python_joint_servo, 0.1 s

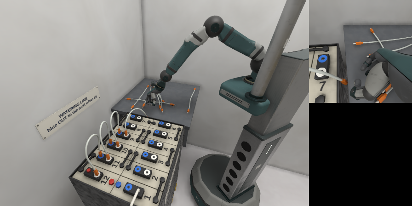R joints -57 53 93 7 59, 368 542 917, -39 35 -85, 92 17 -35, 16, tips 17 25 106, 17 69 108, 6 43 74. Torso joints 744. Base. Camera -408 858 1479, 77 -35 -54, -42 -91 -1
arm.servo_j([-0.995, 0.923, 1.629, 0.122, 1.021])
arm.gripper.move(0.016)
arm.move_thumb(0.017, 0.025, 0.106)
arm.move_index(0.017, 0.069, 0.108)
arm.move_middle(0.006, 0.043, 0.074)
torso.move(0.744)
base.move(0.000, 0.000, 0.000)

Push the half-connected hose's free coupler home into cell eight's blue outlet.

arm.servo_j([-1.015, 0.965, 1.663, 0.048, 1.190])
arm.move_index(0.016, 0.069, 0.108)
arm.move_middle(0.006, 0.043, 0.073)
